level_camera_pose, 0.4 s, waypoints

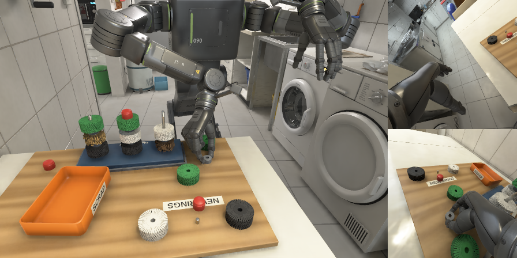R 38 389 522, 25 94 -23, -69 0 -73, 11, tips 15 27 124, 15 62 126, 7 45 63, -10 42 56, -22 42 51. L 317 162 622, 0 100 0, -20 0 98, 96, tips 15 12 123, 21 -106 124, 4 -106 125, -13 -107 122, -28 -104 102. Base. Camera 421, 0 49 87, 100 -1 0
R510597380525594477431500427011t500500500i500500500m500500500r500500500l500500500 L579541405500600500480500598096t500500500i500500500m500500500r500500500l500500500 B500500500

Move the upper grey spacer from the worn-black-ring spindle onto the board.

R509596380525594477431500427013t500499500i500501500r500499500
